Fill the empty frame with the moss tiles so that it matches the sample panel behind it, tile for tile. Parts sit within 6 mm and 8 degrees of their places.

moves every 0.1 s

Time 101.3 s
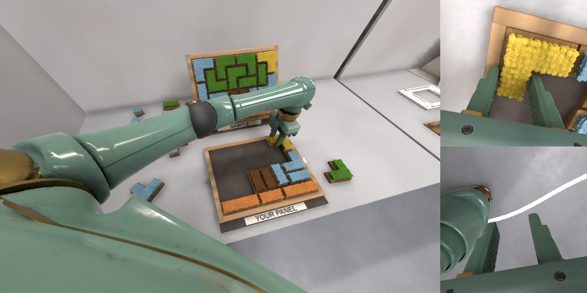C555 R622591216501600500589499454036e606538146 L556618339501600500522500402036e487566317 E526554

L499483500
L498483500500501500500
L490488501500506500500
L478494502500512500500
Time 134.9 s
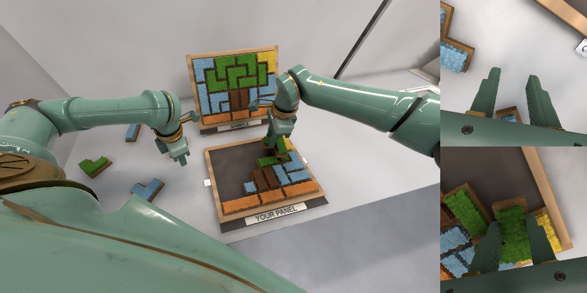C555 R543609332502600500495500600029e587541273 L465611315501600499552499415031e396562313 E526554

R466504510500477501500 L441500514500492501500
R480502506501486500500 L440499509500492500500
R491501502501494500500 L440498503501491500500
L439498497501491500500
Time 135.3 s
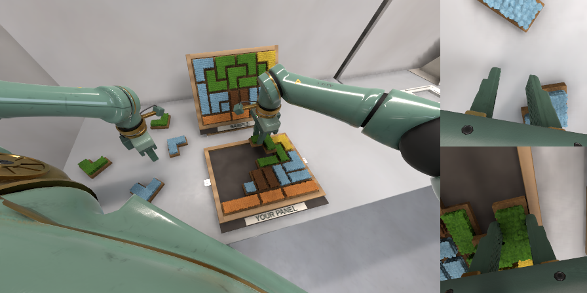C555 R535610334501600500477500597029e578541277 L443611318501600499561499421031e377536295 E526554

L439499493500492500500e489434455
R501499500 L440499493500492500500
L439499492500491500500
L440500492500491500500
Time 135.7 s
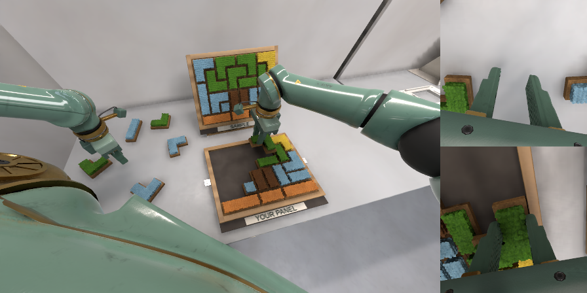C555 R535610334501600500477500597029e578542277 L414612315501600499572499430031e374513277 E526554

L441501493500491500500e502480468
L440503493500491501500e500488472
L446505494500492501500e499495481
L453507496500493500500e498500487
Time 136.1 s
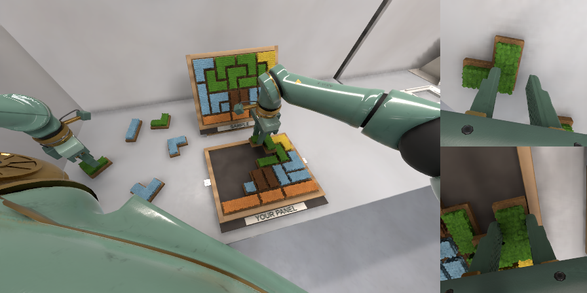C555 R535610334501600500477500597029e578542277 L390614313501600500580499440031e374507266 E526554

L468507497500495500500
L481505498500497501500
L491502499
hold
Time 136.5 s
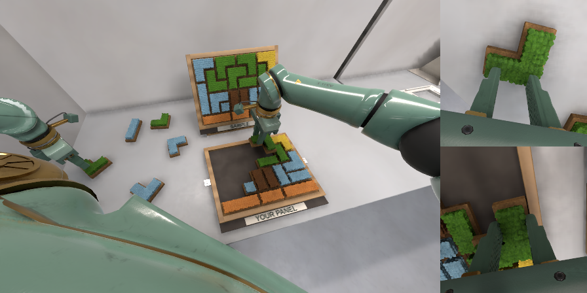C555 R535610334501600500477500597029e578541277 L383615313501600500582499443031e373507264 E526554

hold
hold
R500504500 L501500500500500500540
R500508500 L500501500500500500540
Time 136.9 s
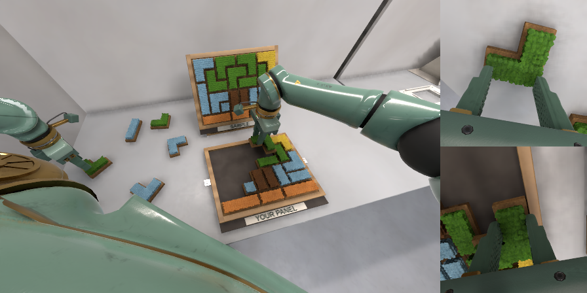C555 R535611334501600500477500597029e578542277 L383616313501600500582499443064e373507264 E526554

R500512500 L500502500500500500540
R500513500 L500504500500500500518
R500513500 L500507500
R500511500 L500510500
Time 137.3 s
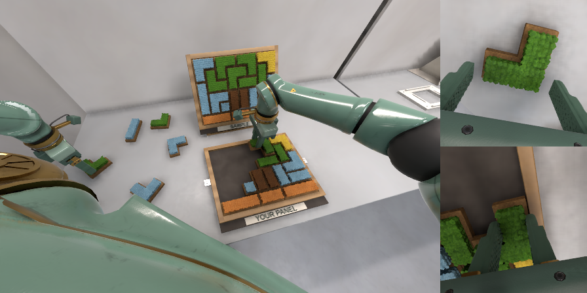C555 R535616334501600500477500597029e577545277 L383618313501600499582499443089e373509265 E526554

R501509500 L500509499
R502506501 L500507499
R501503501 L500504500
R500501501 L500501500
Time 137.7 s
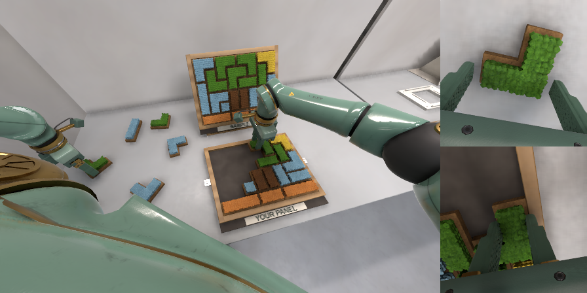C555 R535619335501600500477500597029e576547277 L383621313501600499582499443089e373510267 E526554

R500501500
hold
hold
R500500500
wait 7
R500500500500500500514 L500500500500500500460
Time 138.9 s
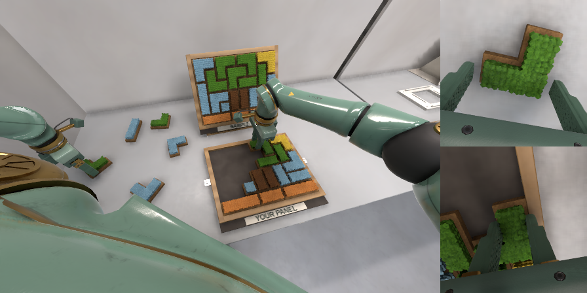C555 R535619335501600500477500597029e576547277 L383621313501600500582499443089e373510267 E526554

R500500500500500500507 L500500500500500500460
L500500499500500500460
L500499499500500500490
R500497499 L500498499500500500490
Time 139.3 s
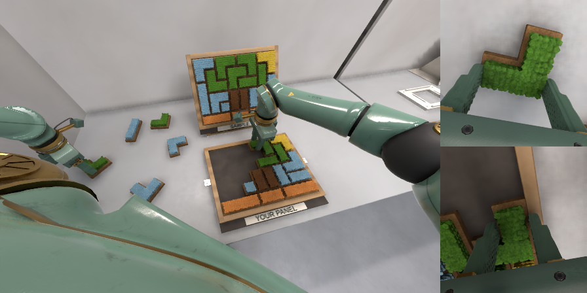C555 R535619335501600500477500597036e576547277 L383621313501600499582499443069e373510267 E526554

R500491499 L500491500500500500490
R501485500 L501483500
R501482499 L502474500500501500500
R503484496 L505471500500503500500
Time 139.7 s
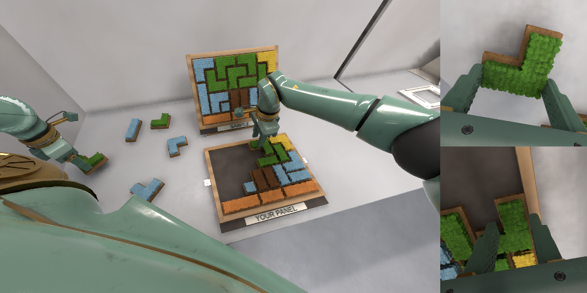C555 R536613335501600500477500597036e577544277 L383613313500600500582499442069e374506264 E526554

R509489488500503500500 L515477501500507500500
R516495478500505500500 L526485502500511500500
R524496467500508500500 L541493504500518500500e500502508
R531495458500510500500 L553498506500523499500e497509517
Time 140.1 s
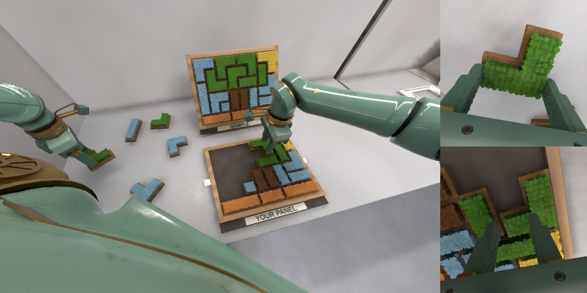C555 R543610324501600501486499599036e589541273 L397607314500600500568499427069e375503263 E526554

R535494452499511500500 L559500507500526499500e496515526
R537493450499511500500 L561500507500527500500e497520533
R537492450499512500500 L561500507500527500500e498527538
R537491450499512500500 L562500508500527499500e499537542
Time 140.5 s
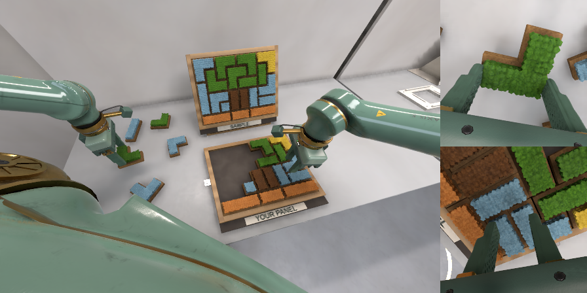C555 R559607303501600501503499600036e609538258 L422607317500600499534499406069e374512277 E526554

R536490450499512500500 L561499508500527499500e502549545
R537490450499512500500 L561500506500527500500
R537490450499512500500 L561500505500527500500
R537490450498511500500 L561500503500527500500
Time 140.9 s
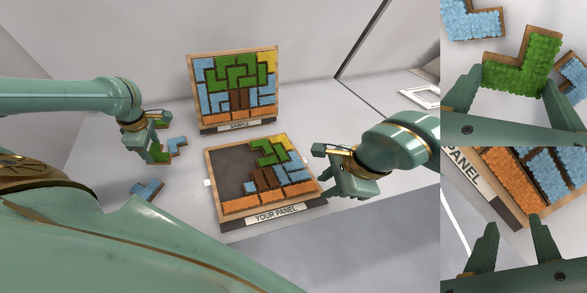C555 R574603283501600501520499598036e624536236 L448607319500600499495499400069e377538297 E526554

R537489450498511500500 L561500503500527500500e545580546
R537489450499512500500 L563500503501528500500
R537490449499512500500 L564500503501528500500
R538490449499512500500 L563500502501528500500
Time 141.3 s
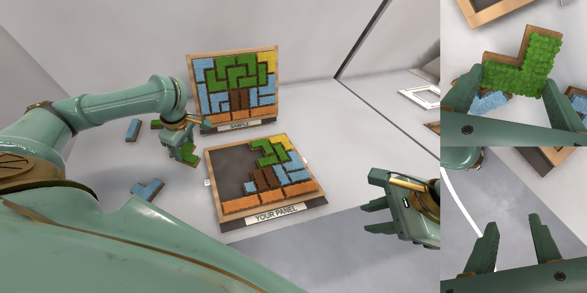C555 R589598262500600501536499593036e631535207 L475607320500600499455499411069e400566315 E526554

R537490451499512500500 L561499502500527499500
R537490451499512500500 L561499503500527499500
R537491450499512500500 L562500503500528499500
R537492450499511500500 L561500503500527499500
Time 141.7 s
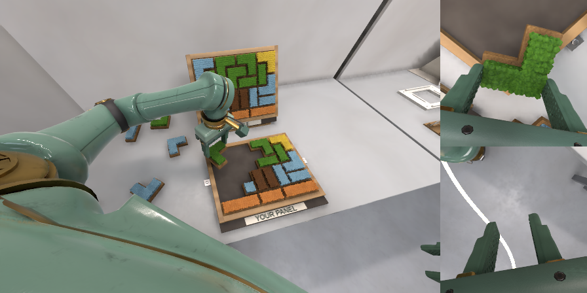C555 R604594241500600501551499586036e626539175 L501607321499600499423499436069e428572326 E526554

R537492449499511499500 L562501503500528499500
R535493450499512499500e465513446 L560502504501527499500e559501503
R532495454499511500500e467510457 L554504504501524499500e552501498
R527495461499509500500e472506468 L546505504500520499500
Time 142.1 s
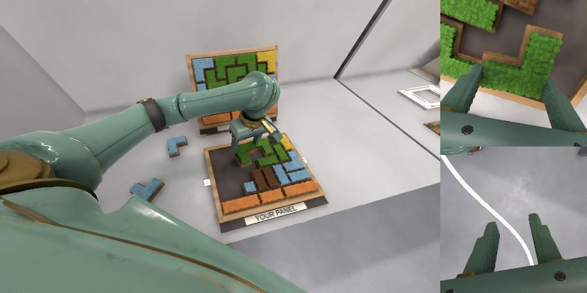C555 R618591222500600501564500577036e611544151 L525608323499600499405499468069e453573327 E526554

R519496473499506499500 L531505502500514499500e529504493
R511498484499504499500 L517504502500508499500e514499498
R505499492 L507502502e504498500
L502501501500501499500e500499500
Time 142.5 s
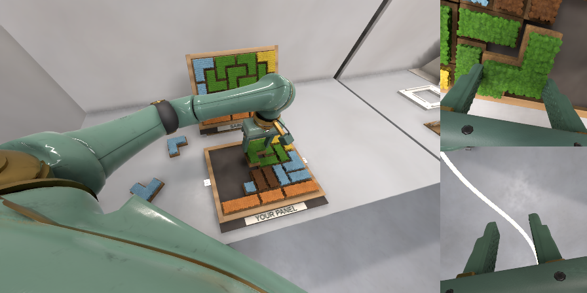C555 R622591216501600500568499573036e606545145 L532609323500600500402499478069e462573325 E526554

hold
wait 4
L499500500
hold
hold
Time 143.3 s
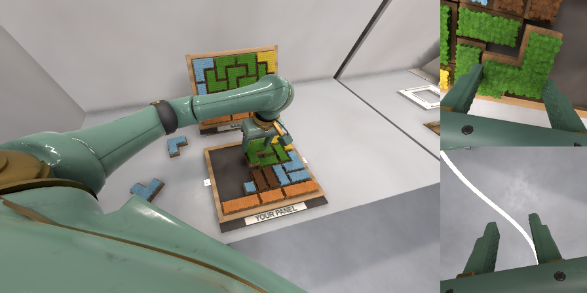C555 R622591216501600500568500573036e606545145 L532609323500600500402500478069e462573325 E526554

hold
L499503499
L499507499
L499512500
L500514500
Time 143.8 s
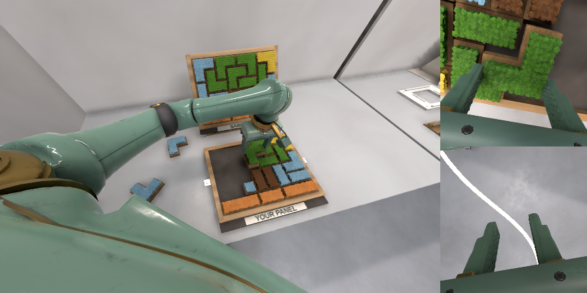C555 R622591216501600500568500573036e606545145 L532612323500600500402500479069e461575324 E526554

L500513499
L500511499
L500508499
L501506499
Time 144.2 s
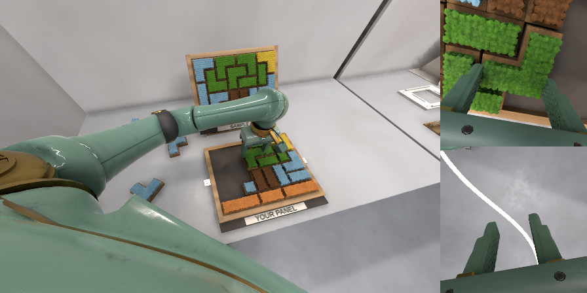C555 R622591216501600500568500573036e606545145 L532617323500600500402500479069e461579322 E526554

L501503499
L500502499
hold
L500500500
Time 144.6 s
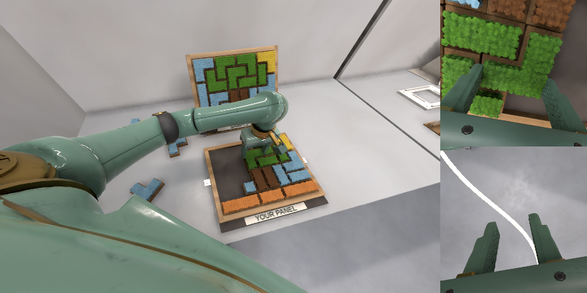C555 R622591216501600500568500573036e606545145 L532618323500600500402500479069e461579322 E526554

hold
hold
L500500500500500500514
hold
L500498500
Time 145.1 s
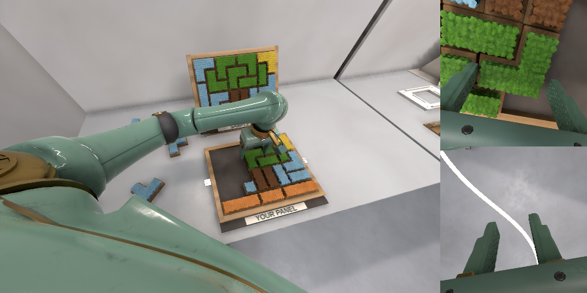C555 R623591216501600500568499573036e606545146 L532618323500600500402500479081e461579322 E526554

L502492501500500500490
L502486501
L499483500500499500500
L495484501500498500500
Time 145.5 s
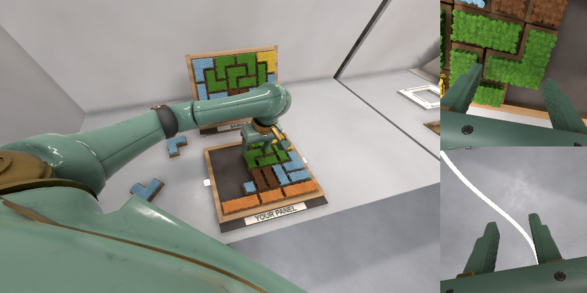C555 R622591216501600500568500573036e606545145 L532613323500600500403500478071e461576324 E526554

L486490504500495500500e488495505
L475497508500490500500
L461500512500484500500
L449500514500479500500
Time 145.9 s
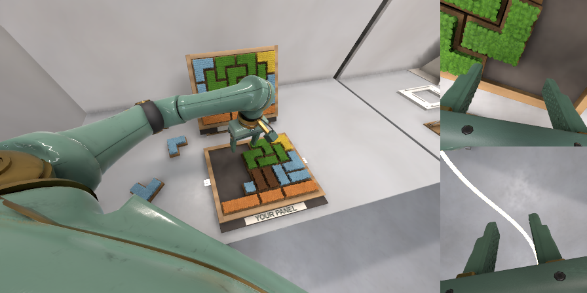C555 R622591216501600500568500573036e606545145 L519611327500600500408500461071e451574327 E526554

L441500513499477500500e441495502
L437500511499476500500e438494496
L437500507499477501500e438492491
L435499505500477500500e436489485
